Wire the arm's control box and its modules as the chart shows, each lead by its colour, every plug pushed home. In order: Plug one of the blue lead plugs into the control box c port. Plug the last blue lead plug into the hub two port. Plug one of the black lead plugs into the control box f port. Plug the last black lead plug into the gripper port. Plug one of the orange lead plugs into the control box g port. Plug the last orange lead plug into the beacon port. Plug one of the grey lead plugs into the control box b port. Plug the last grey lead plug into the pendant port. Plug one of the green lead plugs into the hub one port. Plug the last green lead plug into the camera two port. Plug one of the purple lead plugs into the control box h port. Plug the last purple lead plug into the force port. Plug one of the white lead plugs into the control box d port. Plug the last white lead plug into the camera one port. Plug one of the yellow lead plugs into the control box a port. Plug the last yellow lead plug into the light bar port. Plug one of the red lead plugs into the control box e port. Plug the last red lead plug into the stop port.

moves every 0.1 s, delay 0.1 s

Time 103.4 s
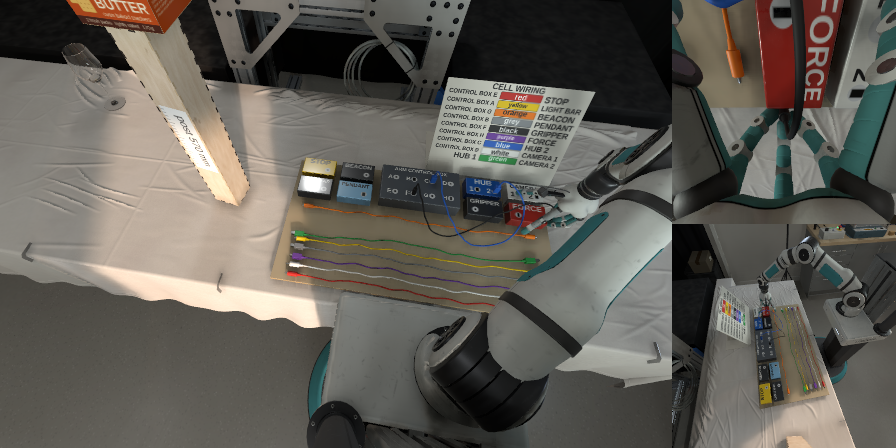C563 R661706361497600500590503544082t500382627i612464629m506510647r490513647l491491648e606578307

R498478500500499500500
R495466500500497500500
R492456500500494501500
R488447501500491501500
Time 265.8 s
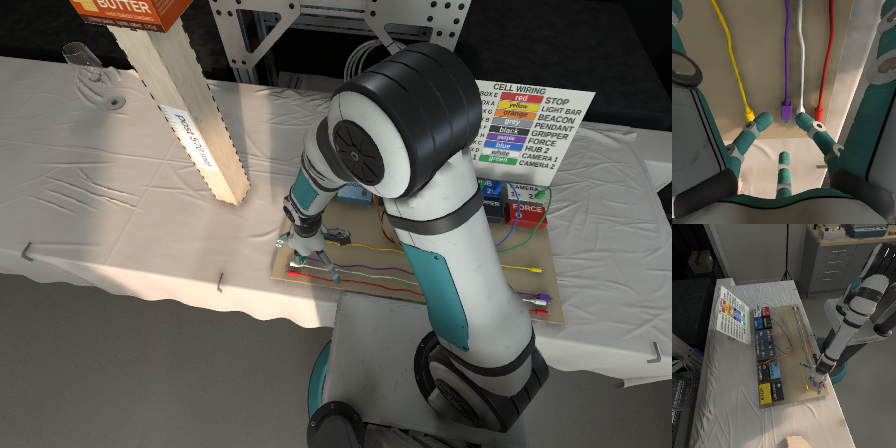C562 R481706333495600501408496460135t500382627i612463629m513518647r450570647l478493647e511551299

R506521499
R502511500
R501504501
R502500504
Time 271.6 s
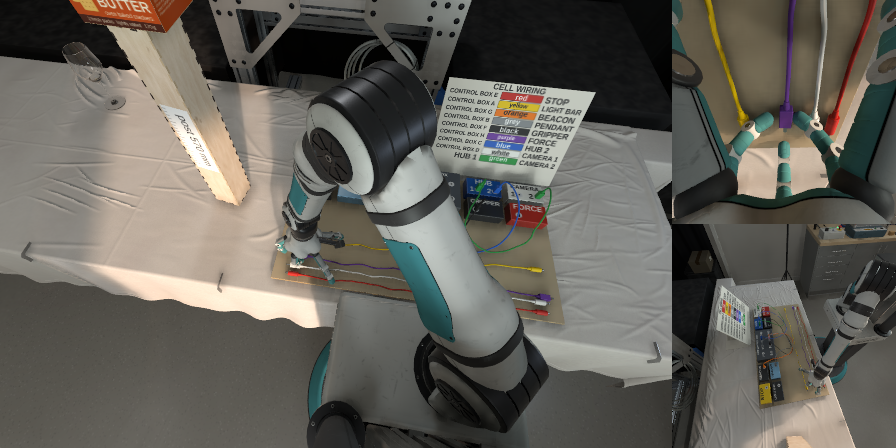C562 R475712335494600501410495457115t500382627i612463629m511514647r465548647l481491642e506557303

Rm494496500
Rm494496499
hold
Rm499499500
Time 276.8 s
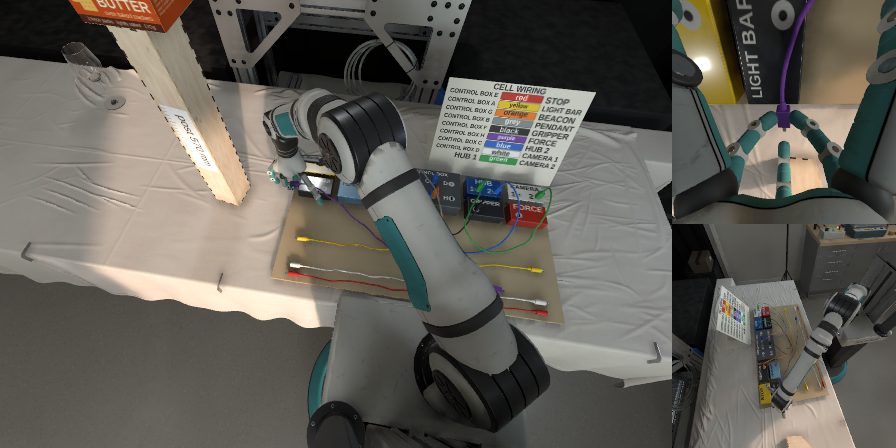C563 R466704393503600499411503455112t500382627i612463629m509510645r465548647l486495645e507581323

R502507499
R503508499
R504506499
R506504498
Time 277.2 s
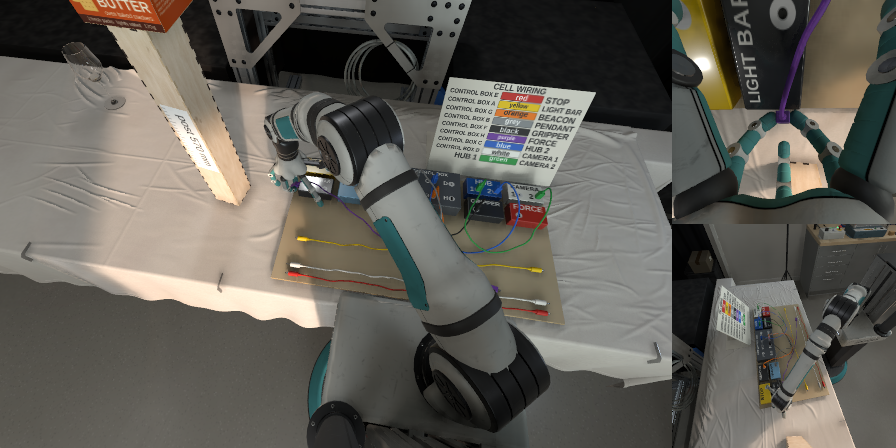C563 R466707393503600499411503455111t500382627i612463629m508509645r465548647l485496646e507583323

R506503498
R505501498
R503498497500501500500
R497489492500508501500
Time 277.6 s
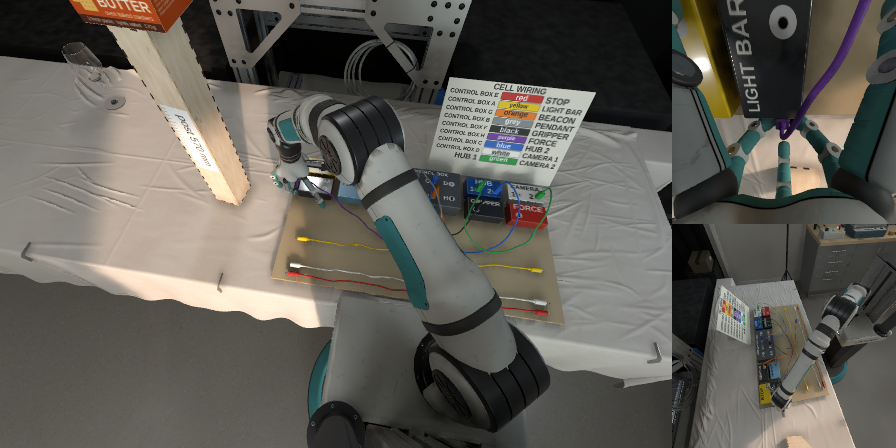C563 R467708393503600499411503455111t500382627i612463629m507511645r465548647l484496646e507583324

R493481486501517502500
R494483481503532505500
R498492479504544507500
R501499479504547506500
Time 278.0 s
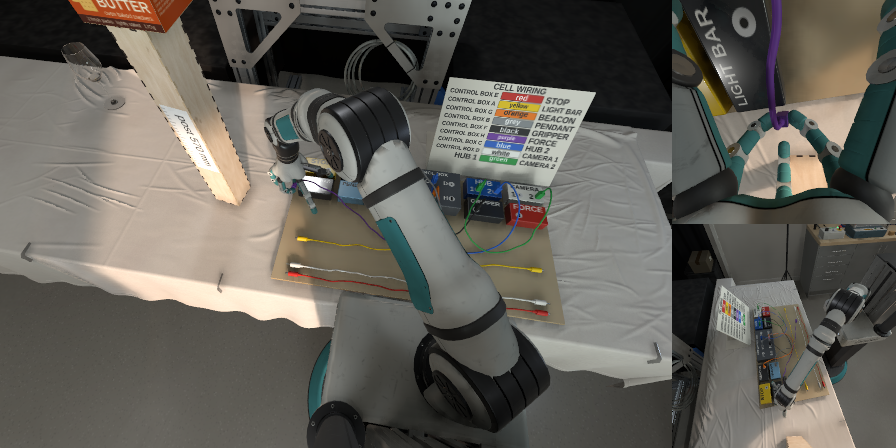C563 R465703387498600502401499489110t500382627i612463629m508508644r465548647l484496646e508573319

R501499481505544505500
R502500484504542504500
R505499489503541502500
R509500493502541501500
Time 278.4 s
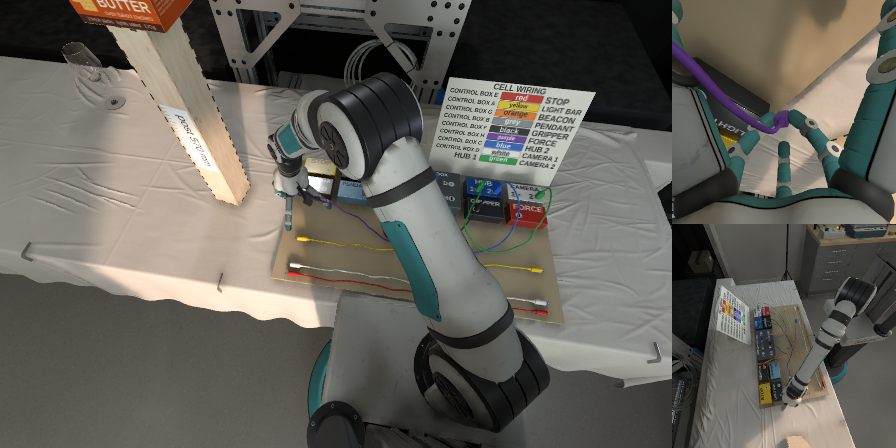C563 R465703380496599511414491551110t500382627i612463629m508507644r465548647l483496646e508567314

R512501497501540500500
R512501500501535500500
R508500503501521500500
R504498505499508500500
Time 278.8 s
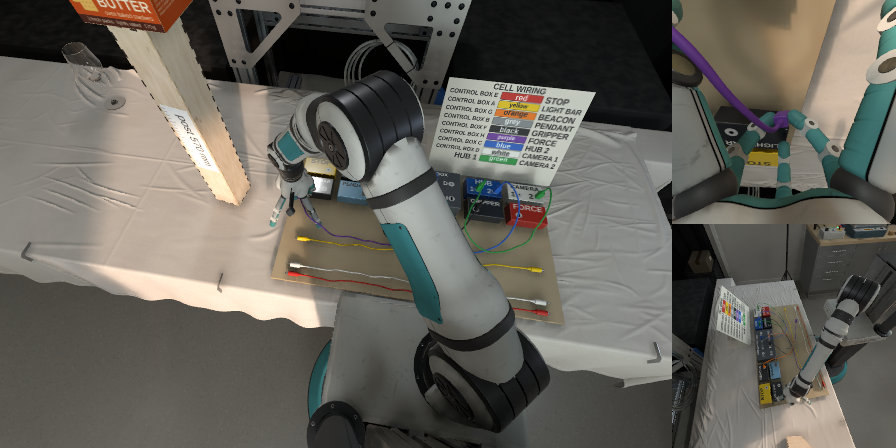C563 R469704380502599513449489585110t500382627i612463629m508507644r465548647l483496646e508567314

R503496507495501500500
R503494508492500501500
R502492508494500501500
R501492508498500501500
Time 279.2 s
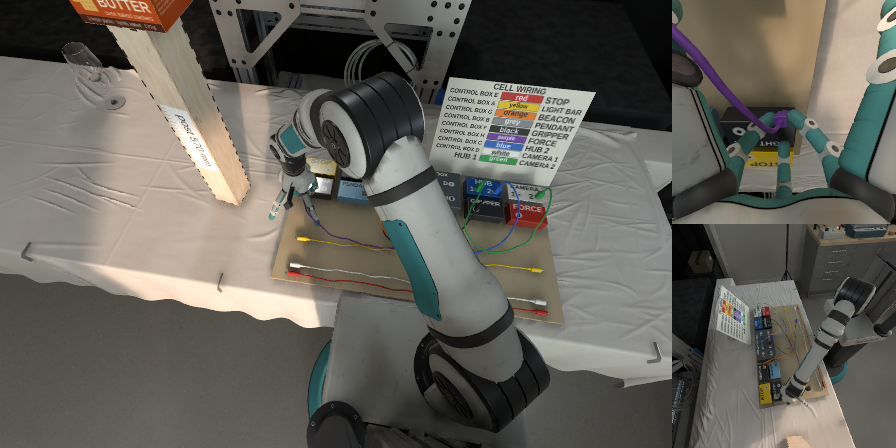C563 R471703383502600506455496589110t500382627i612463629m508507644r465548647l484496646e509569317

R501494507
R502496507
hold
R501498501
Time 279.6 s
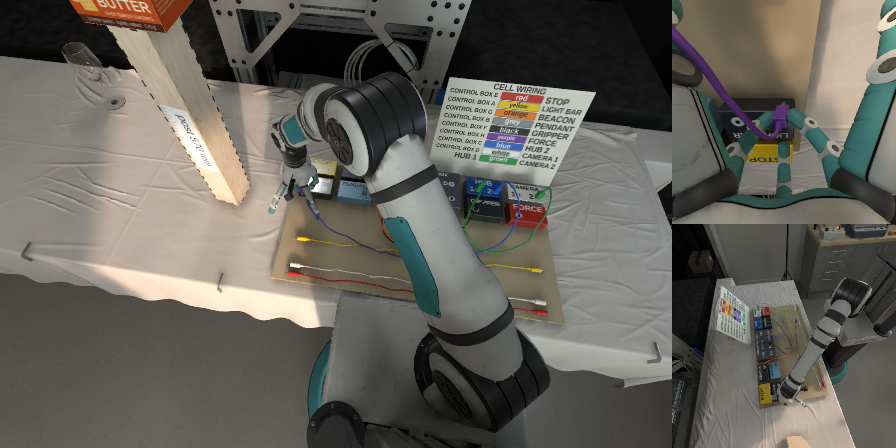C563 R471701386501600505455496589110t500382627i612463629m509505643r465548647l484494646e510570318

R500497497
R500493495
R504477496
R509460497
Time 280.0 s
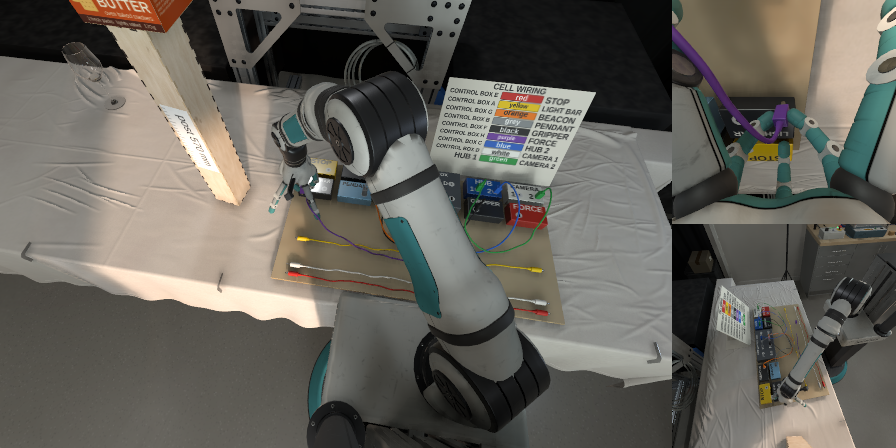C563 R471699385501600505455496589110t500382627i612463629m509506643r465548647l484495646e511567316

R514446498
R519444497
R533453497
R548468496
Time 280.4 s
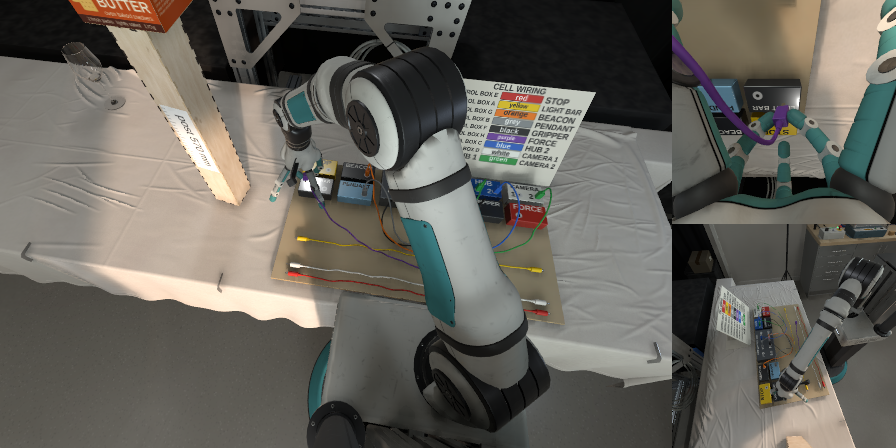C563 R478678384501600506455495589110t500382627i612463629m509506643r465548647l484496646e520553308

R559483495499500500500
R562493494
R563498494
R563499494
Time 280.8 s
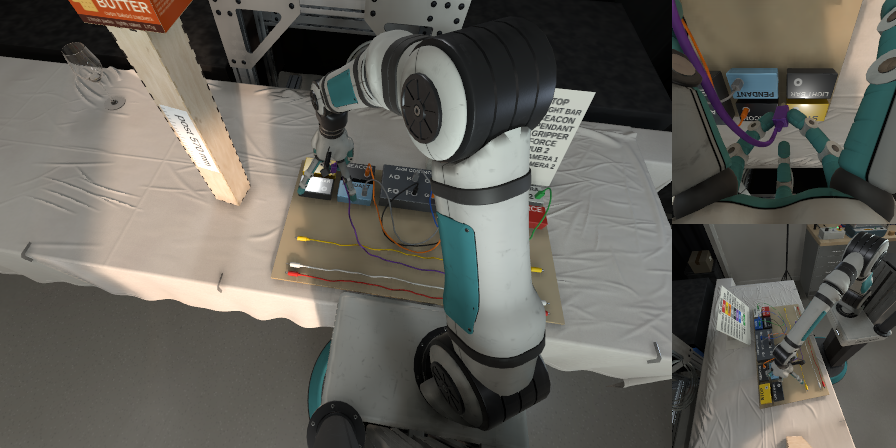C563 R499672383500600505455496589110t500382627i612463629m509506643r465548647l484496646e529547304

R563499495
R563499495
R563499494
R563499494499500499500
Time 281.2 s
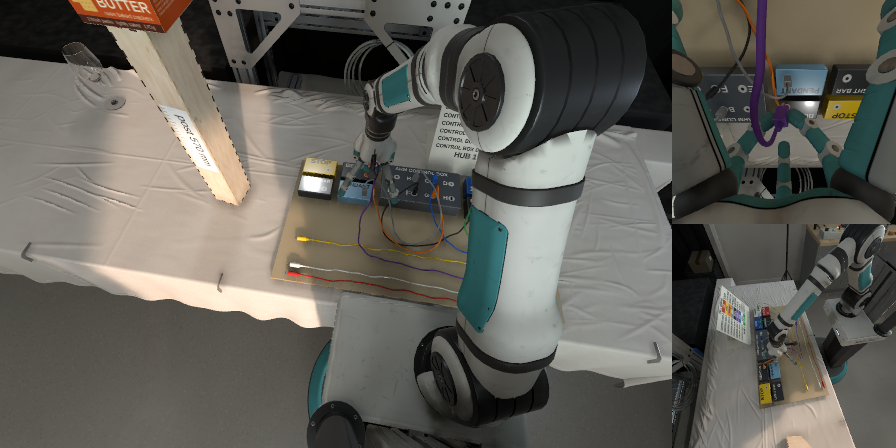C563 R526672381500600505455496589110t500382627i612463629m509506643r465548647l484496646e540543301

R563499494
R563499495
R563500494
R563502494
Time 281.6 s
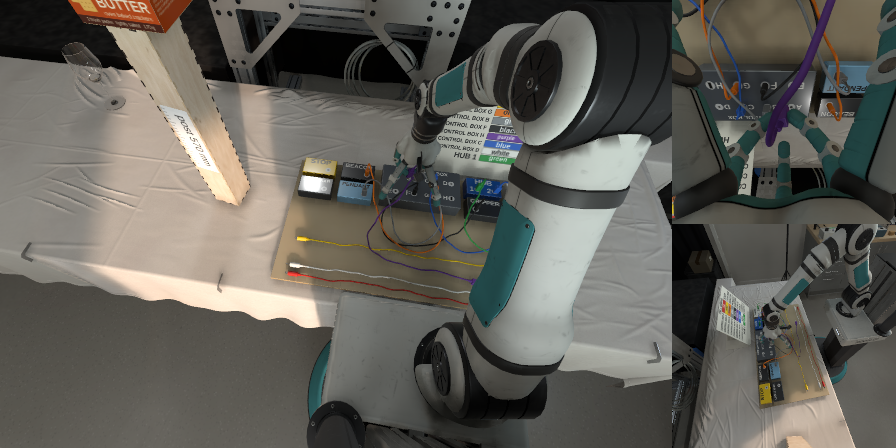C563 R555672378500600504455497589110t500382627i612463629m509506643r465548647l484496646e552541300

R560512495
R555523496
R543534496
R532538497
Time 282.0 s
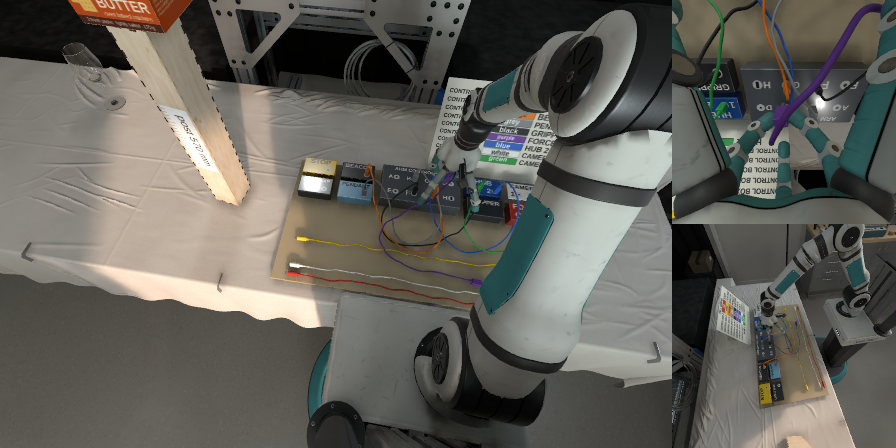C563 R577677377500600504455497589110t500382627i612463629m509506643r465548647l484496646e560544303

R520531497
R512519498
R505508499
hold
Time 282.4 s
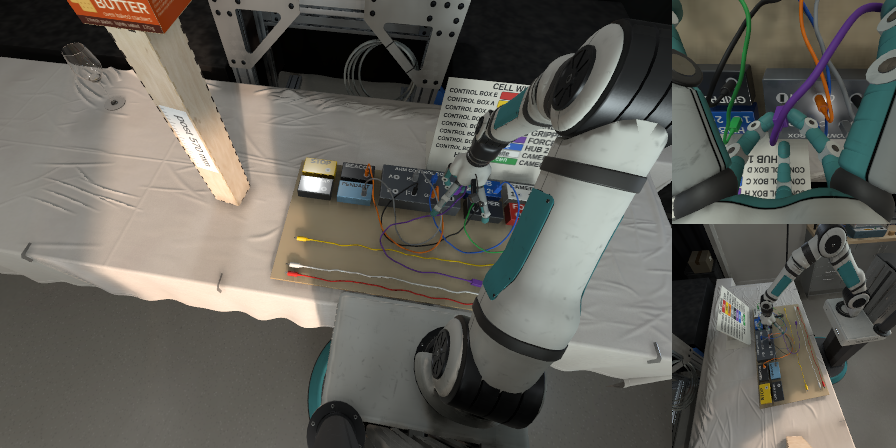C563 R587690376501600504455497589110t500382627i612463629m509506643r465548647l484496646e566550309

hold
hold
hold
R498506501500509495500
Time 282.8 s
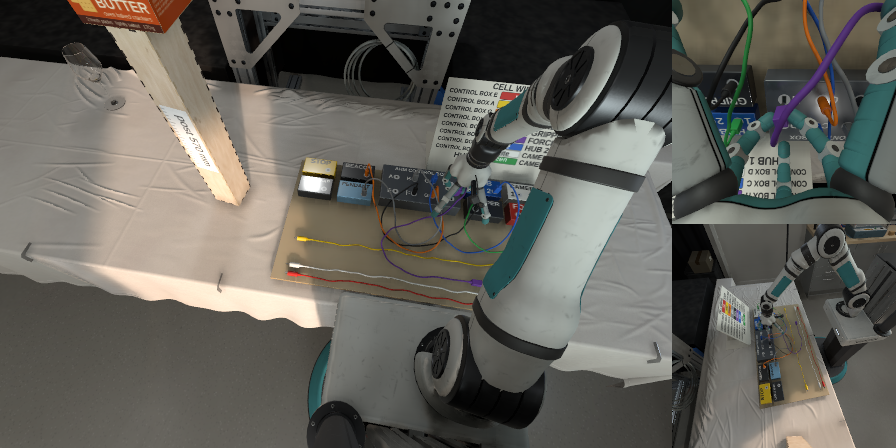C563 R587691376501600504455497589110t500382627i612463629m509506643r465548647l484496646e566551310

R496514502499517490500
R496514502500515491500
R499507502500507495500
R501503501
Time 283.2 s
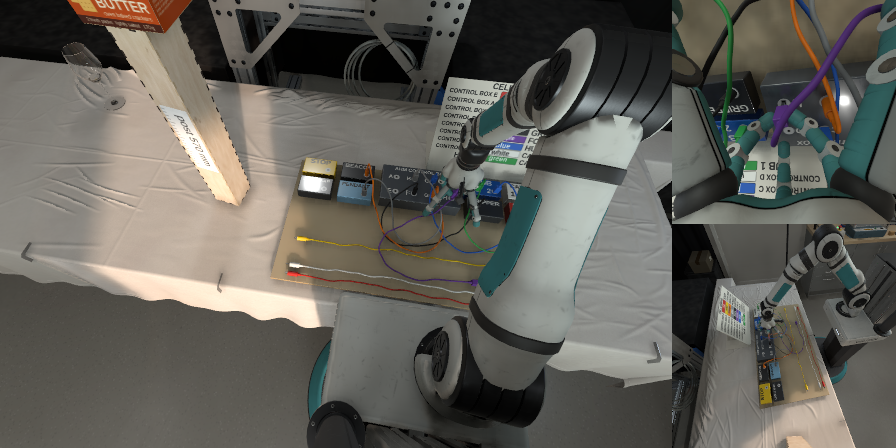C563 R587695377511599502470501595110t500382627i612463629m509506643r465548647l484496646e564553313

R501502501
R501503500
R500504499
hold
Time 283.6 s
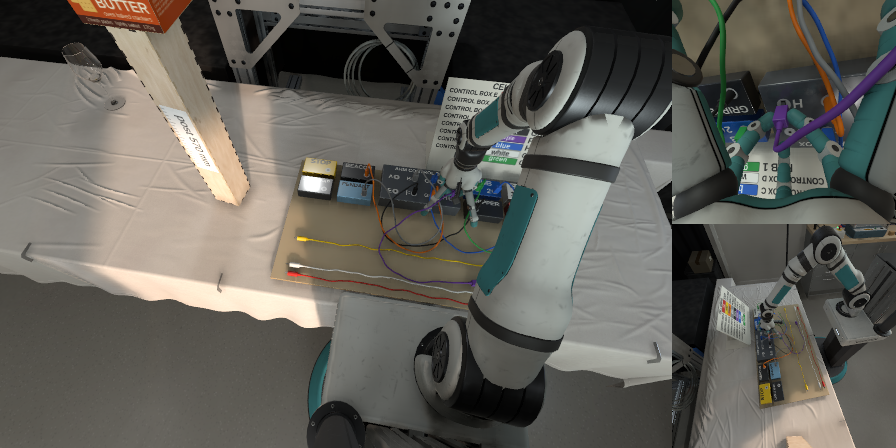C563 R587696378513599502472502596110t500382627i612463629m509506643r465548647l484496646e563555315

hold
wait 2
R500502498
R500504498
R500506498
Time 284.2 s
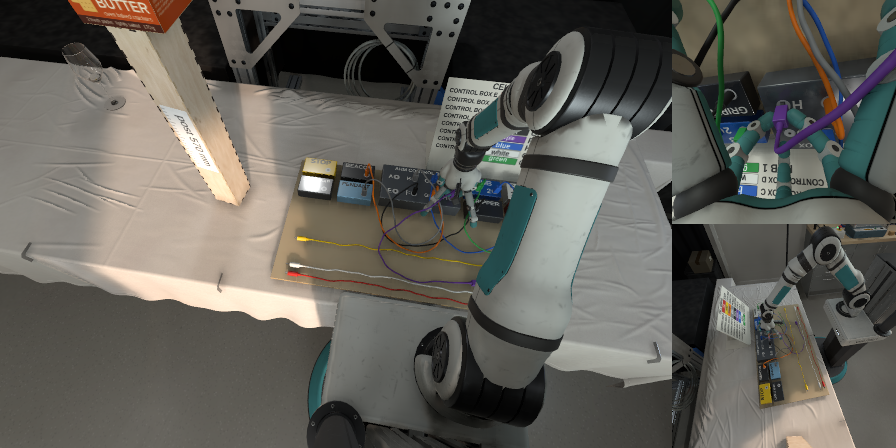C563 R587697378513599502472502596109t500382627i612463629m509505643r465548647l484496646e563555315

R500508498
R499509498
R500507499
R500505499
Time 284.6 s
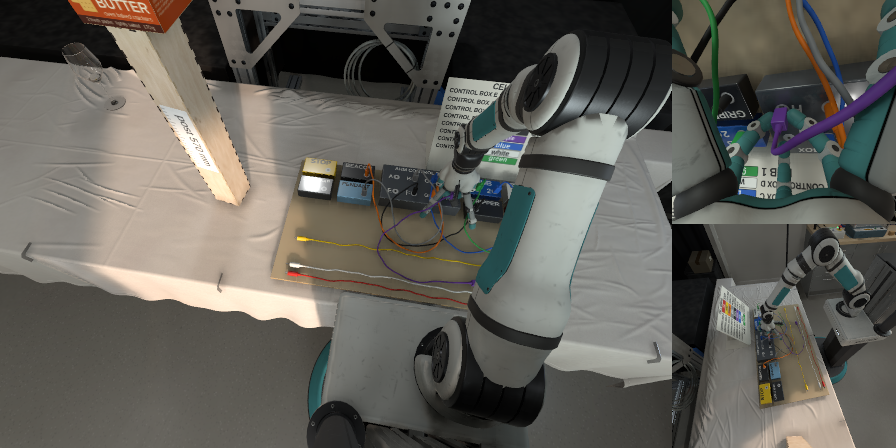C563 R587699377513599502472502596109t500382627i612463629m508505643r465548647l483496646e564556316

hold
R500502499
R500499499
R500497498
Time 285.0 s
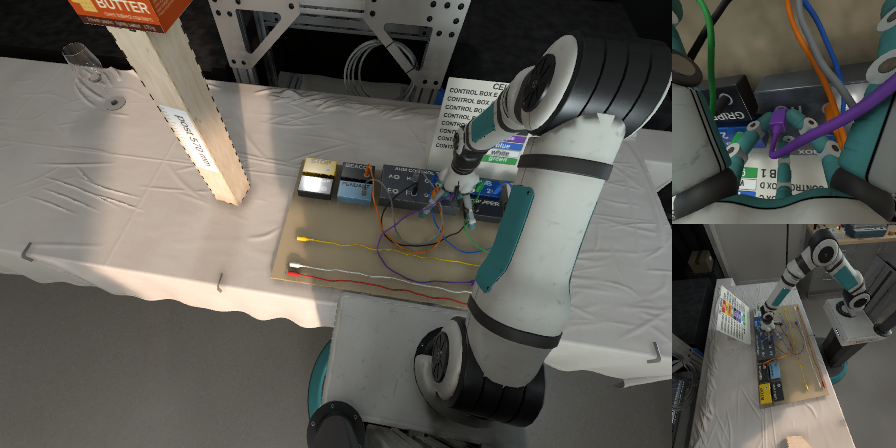C562 R587700378513599502472502596109t500382627i612463629m508505642r465548647l483496646e564557317

R500497498
hold
hold
Rm504505500r493509500l494498500
hold
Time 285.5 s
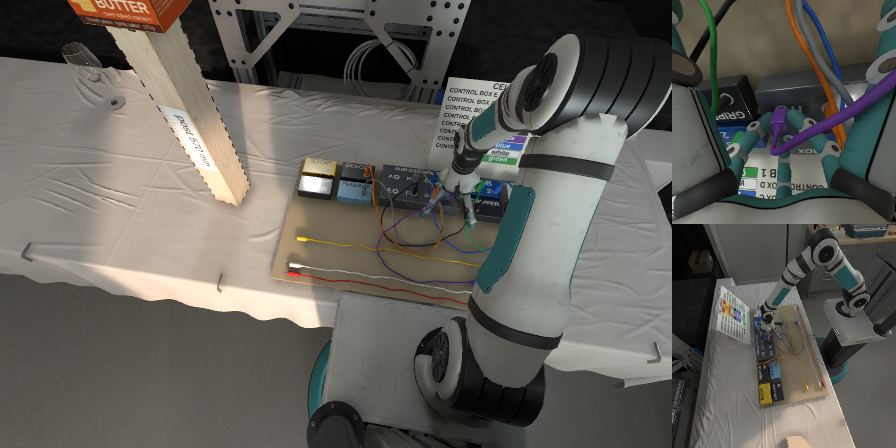C563 R587699377513599502472502596109t500382627i612463629m508506643r465548647l483496647e564556316

Rm504505500r494508500l494498500
Rm503506500r496506500l496498500
Rm504509502r496505500l500499500
Rm502507503r497505500l502499500
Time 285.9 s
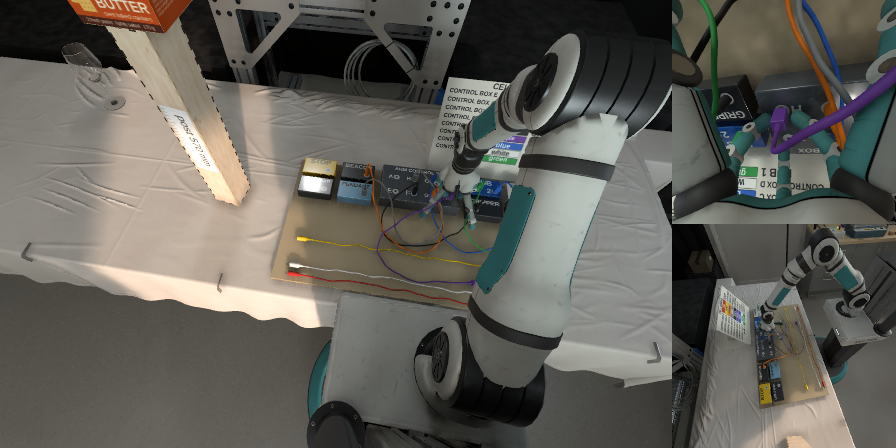C563 R586699377513599502472502596123t500382627i612463629m512512643r457559647l476494646e564556316

Rr497505500
Rm499501502r497504500
Rr497504500
Rr497504499
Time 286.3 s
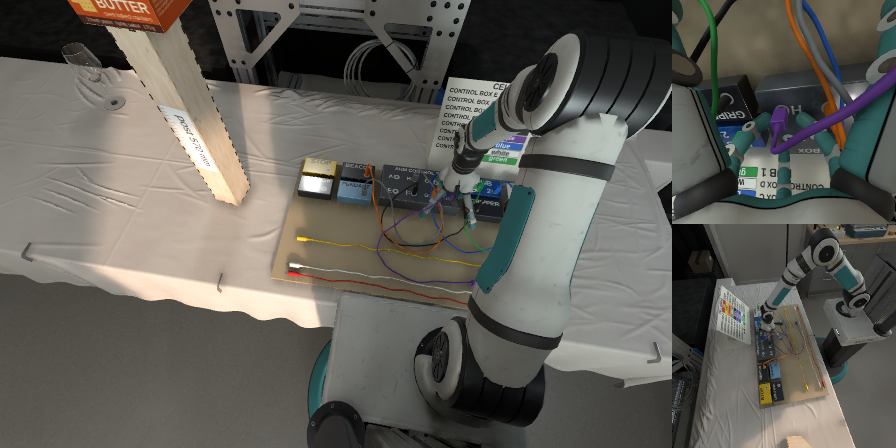C563 R586699377513599502472502596131t500382627i612463629m514518646r453565647l478493647e564556316

Rm498501501r497504499
Rm498501502
R501498499500500501500
R502492499500500504500m500502502r499501500
R503485498499500507500m501503501
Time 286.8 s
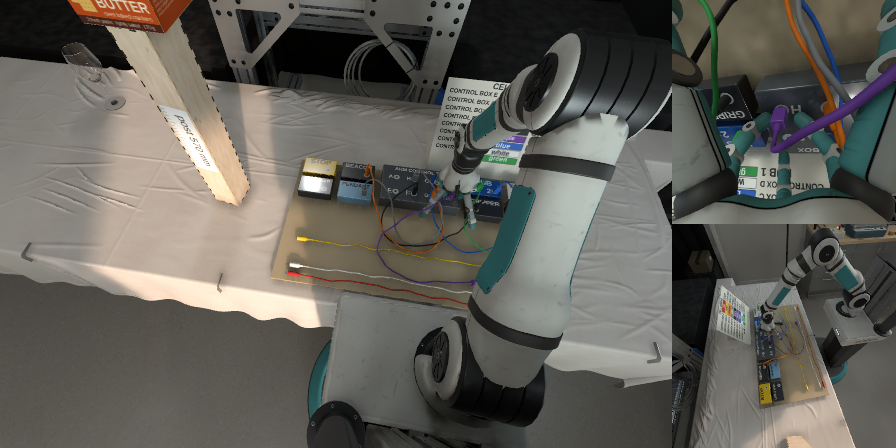C563 R586699377512599502472502596134t500382627i612463629m512518647r450569646l479493646e564556316

R504483498498500508500m501500499
R503485498499500508500
R502491499499500505500
R501496499
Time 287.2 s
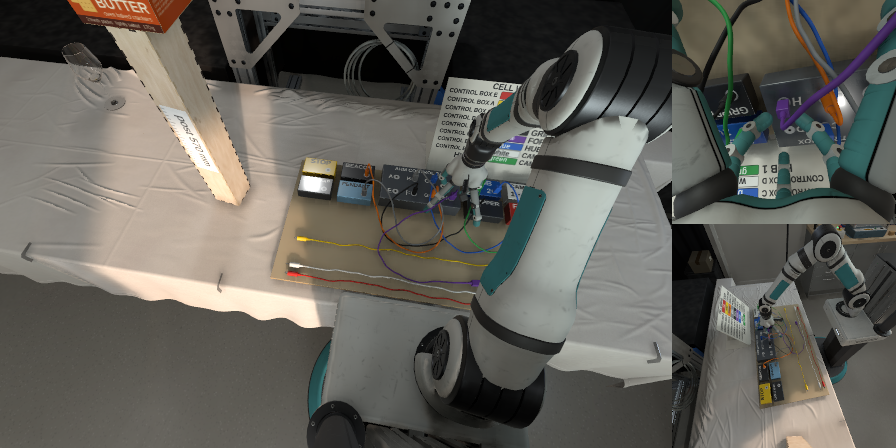C563 R587693377502600500472501596135t500382627i612463629m513519647r449570646l479493646e566553313

R500499499500500501500
hold
hold
R500500498
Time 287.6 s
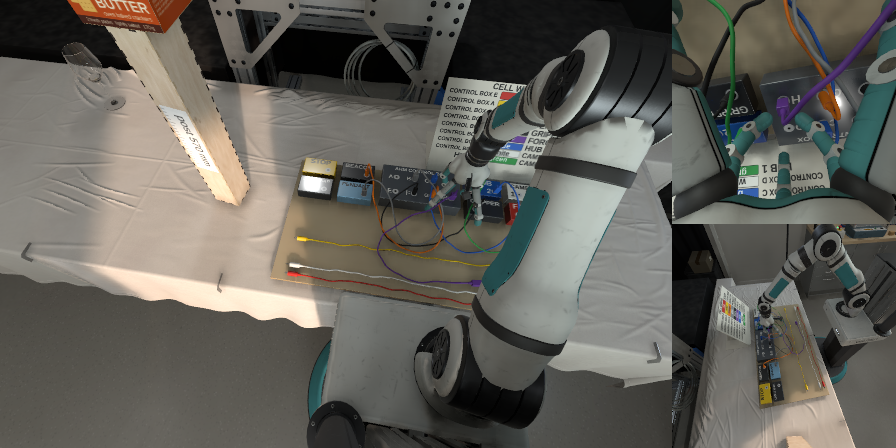C563 R587692377499600500472500596135t500382627i612463629m513518647r449570646l479493646e567553312

R500500497
hold
hold
hold
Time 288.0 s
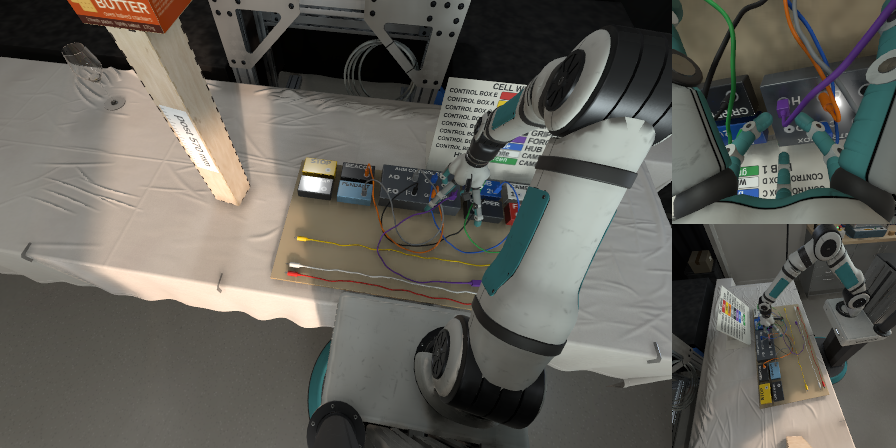C563 R587692376500600500472500596135t500382627i612463629m513518647r449570646l479493646e567553312

Rm497494500l506502500
hold
Rm496494500l506502500
Rm496495500l506502500
Rm496495499l506502499
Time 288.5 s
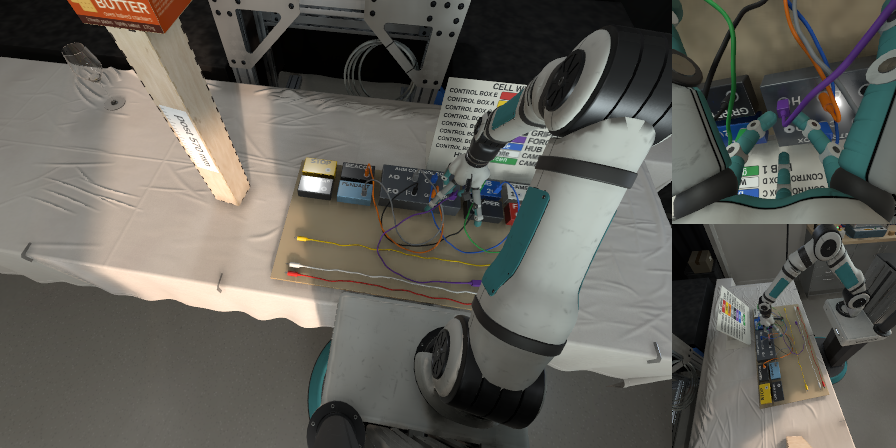C563 R587692376500600500472500596130t500382627i612463629m509512648r449570646l485495647e567553312

Rm496495499l506502499
Rm496495499l506502499
Rm496495499l506502499
Rm495495499l506502499
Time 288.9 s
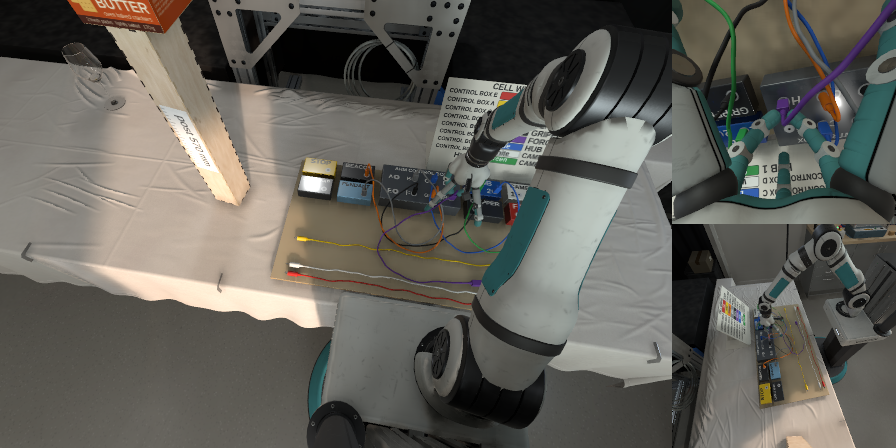C563 R587692376500600500472500596128t500382627i612463629m507509648r449570646l490496647e567553312

Rm494495498l506503499
Rm491493495l506504498
Rm491494494l508506496
Rm491497495l508507494
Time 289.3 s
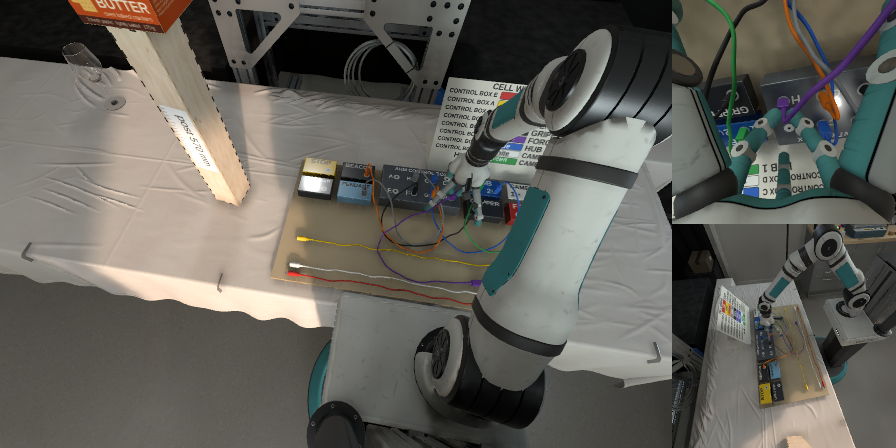C563 R587692376500600500472500596127t500382627i612463629m507508649r449570646l491496648e567553312

R500503500
R501504501
R501506500
R500508500m495496496l501500498
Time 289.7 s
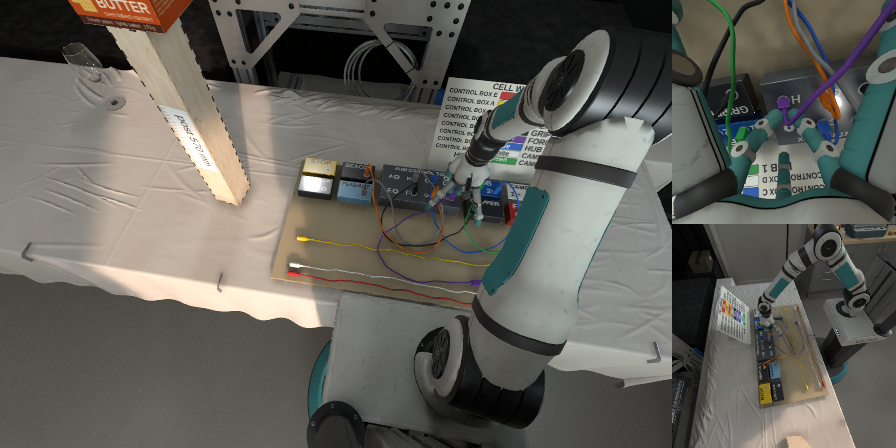C562 R587692377500600500472500596128t500382627i612463629m508509649r449570646l492497647e567553312

R500510500m494496496l502500498
R499512499m492495495l503501497
R500512499m489494493l505503497
R501513498m487494493l506506498
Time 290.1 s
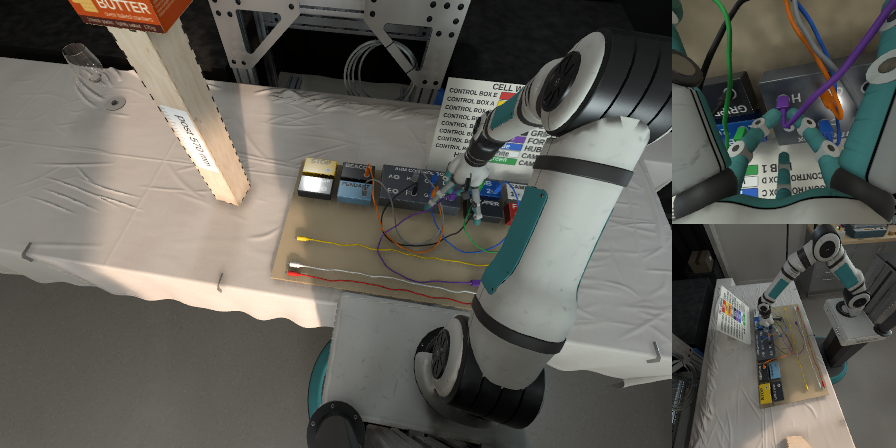C562 R588693379500600501472499596127t500382627i612463629m508507647r449570646l491494646e567555314

Rm485496493l504508499
R501512497
R500508497
R499504497
R499503498
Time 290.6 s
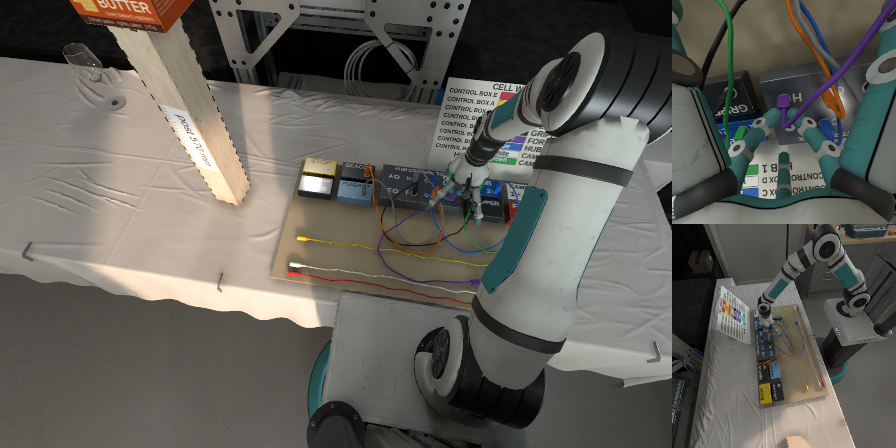C562 R588693378500600500472500596128t500382627i612463629m508508648r449570646l491496647e567554314

hold
Rm499495498l504503498
Rm499492498l506504497
Rm505503500l493499500
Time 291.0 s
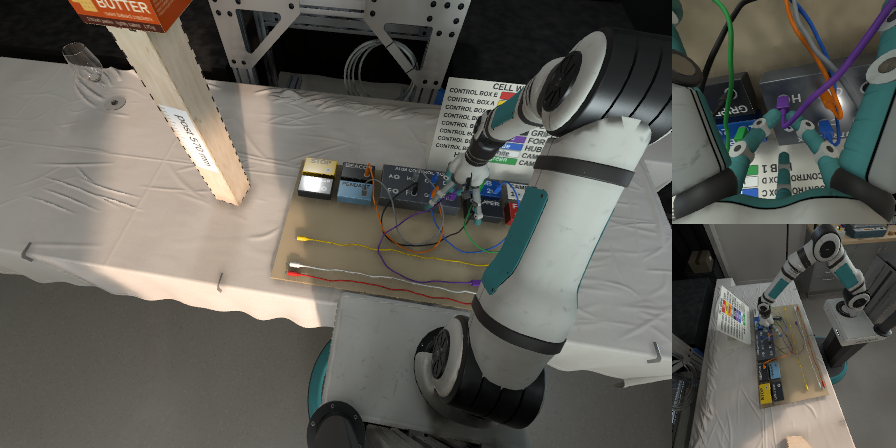C562 R588693378500600500472500596127t500382627i612463629m505510647r449570646l490496648e567554313

Rm504505501l493501501
R500504497m502507500l492502500
Rm501507500l493501500
Rm501508500l494498500
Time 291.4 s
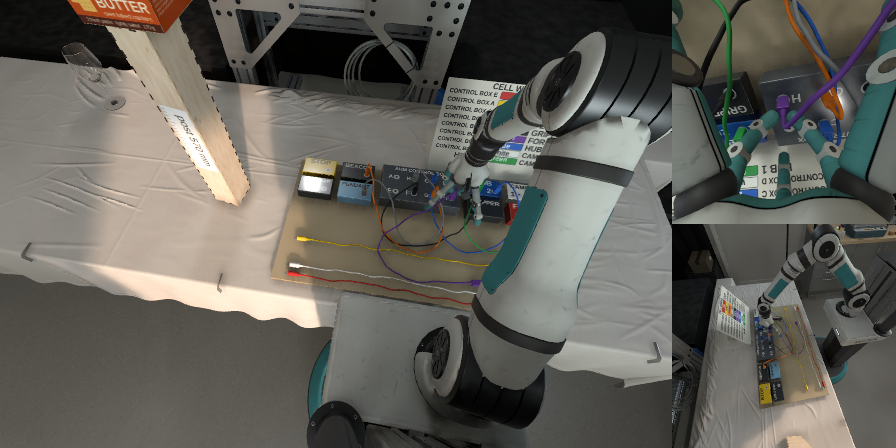C563 R588693378499600500472500596128t500382627i612463629m506510646r449570646l485496648e567554313

Rm501508500l496496501
Rm504509502
Rm505505502
Rm505500501l499500499
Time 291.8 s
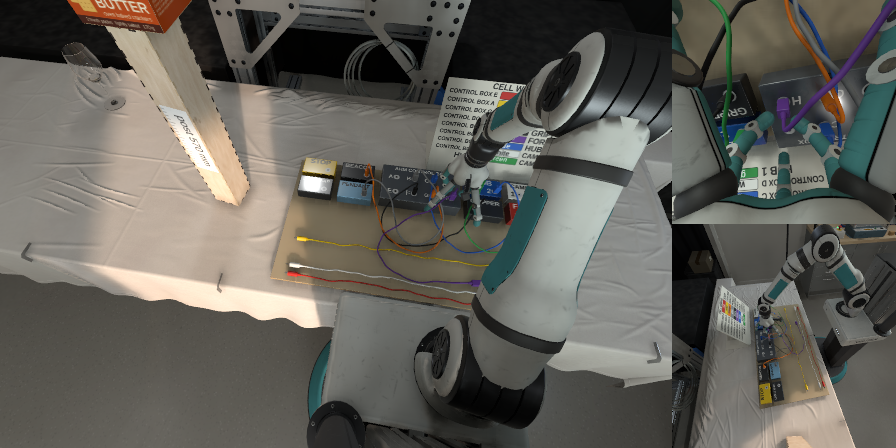C563 R587694377499600500472500596134t500382627i612463629m508519646r449570646l480493648e567555313

hold
Rm502498500
Rm501498500
Rl499500500
R500497499
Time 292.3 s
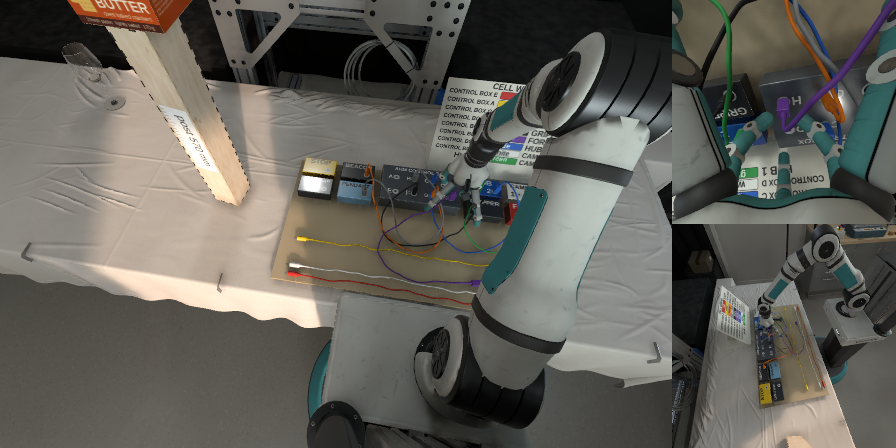C563 R587694377500600500472500596136t500382627i612463629m513519647r449570646l479493647e567555313

R501487501
R502473502
R503457502500502500500
R503449496500506500500
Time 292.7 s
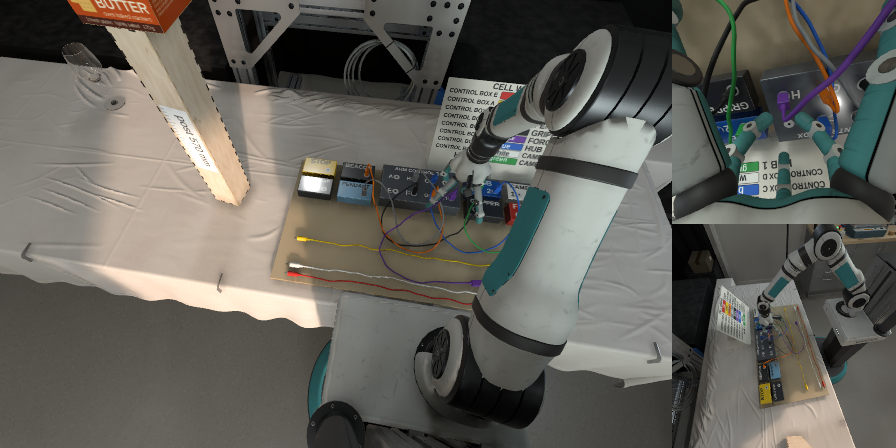C563 R588686378500600500472500596135t500382627i612463629m513518647r449570646l479493647e566550308

R505459476500517500500
R506476455499528500500
R507490443499534501500
R507496440499536501500
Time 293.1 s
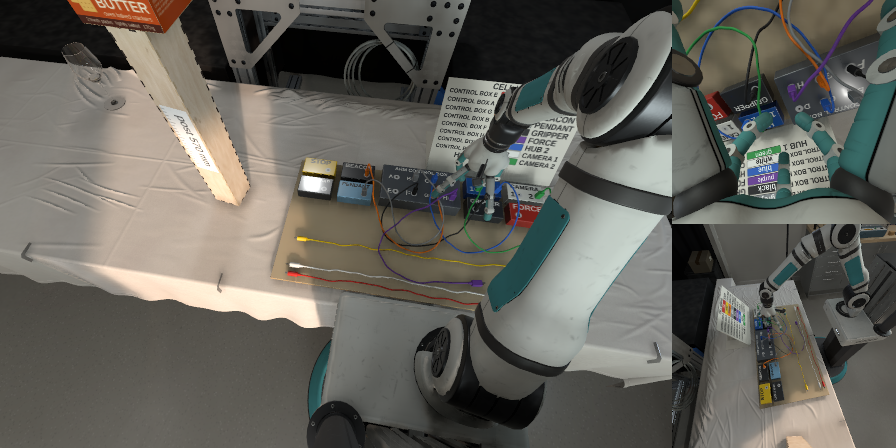C563 R590672369500600500495500600135t500382627i612463629m513518647r449570646l479493647e564542297

R507499440498537501500
R507500440498536501500
R508504441499536501500
R508509442499535501500
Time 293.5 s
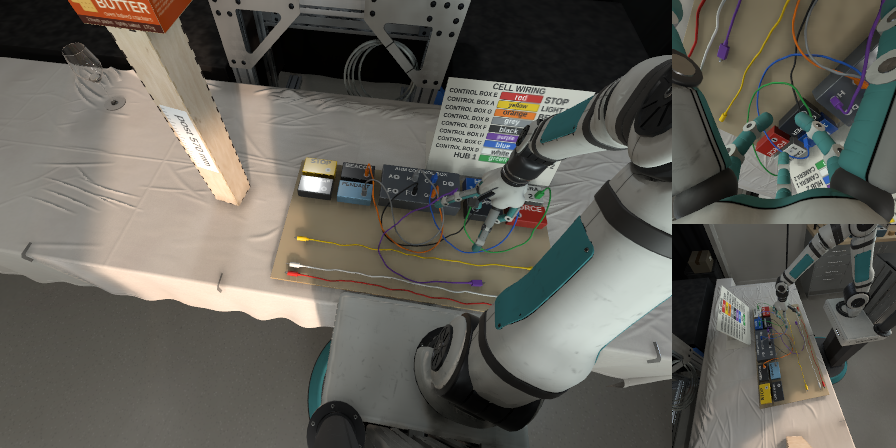C562 R592671344498600499547502588135t500382627i612463629m513518647r449570646l479493647e562534282

R507521448499532501500
R505534455499527500500
R504543465499521500500
R503544474499516500500
